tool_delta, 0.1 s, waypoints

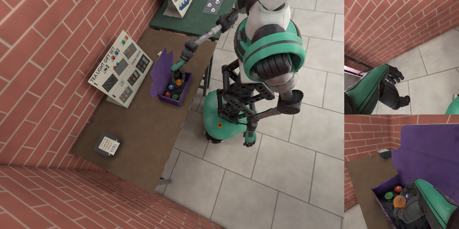R -81 863 581, 6 82 -57, -99 0 -10, 19, tips 15 23 124, 16 70 125, 6 45 63, -10 43 56, -22 42 51. L 385 1281 273, 2 100 1, 8 -1 100, 46, tips 15 -16 125, 21 -77 125, 4 -77 125, -12 -78 122, -27 -79 109. Base. Camera 1784, -13 92 37, 99 14 0

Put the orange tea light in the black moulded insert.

R481511553500500500486t501511498i501488497m500500500r500500500l501499501 L500500500500500501501t500500500i500500500m500500500r500500500 B500500500
